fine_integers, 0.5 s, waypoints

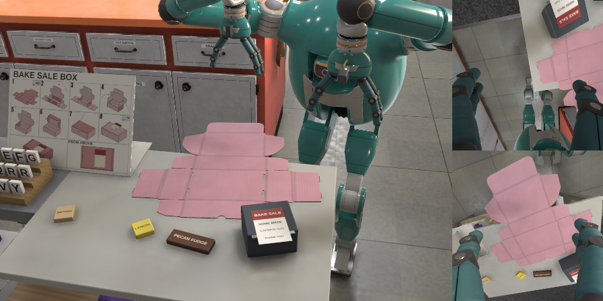R 376 -229 1042, 0 -1 -100, 0 100 -1, 126, tips 0 -75 146, 12 74 147, -12 74 147. L 595 136 1078, 0 0 -100, 0 -100 0, 126, tips 0 75 145, 12 -74 147, -12 -74 147. Base. Camera 1533 320 1600, -74 -38 -55, -43 90 -5
37573,-22940,104235,-3,31374,-99,12610,0,-7488,14559,1152,7363,14674,-1152,7363,14674,59490,13613,107760,31388,17,25,12610,0,7514,14544,1151,-7404,14655,-1152,-7404,14655,0,0,0

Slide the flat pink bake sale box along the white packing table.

37592,-22907,104234,-1,31374,-102,12610,0,-7487,14560,1151,7360,14675,-1151,7360,14675,59530,13652,107754,31389,15,19,12610,0,7514,14544,1151,-7404,14655,-1152,-7404,14655,19,-1783,298
